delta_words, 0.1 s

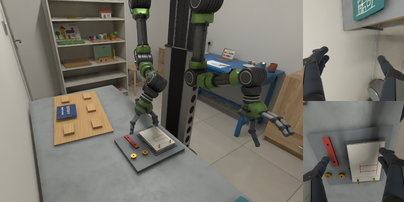R -24 534 748, 1 100 0, 84 -1 55, 121, tips 0 -70 145, 12 68 147, -12 68 146. L 444 412 527, 32 58 -75, -22 81 53, 120, tips 0 69 146, 12 -68 147, -12 -68 147. Base. Camera 611, 1 46 89, 100 -2 0

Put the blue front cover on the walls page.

R left 64 away 29 cw 1 tipleft 1 close 1t500500500i500500500m500500500 L right 0t500500500i500500500m500500500 B500500500
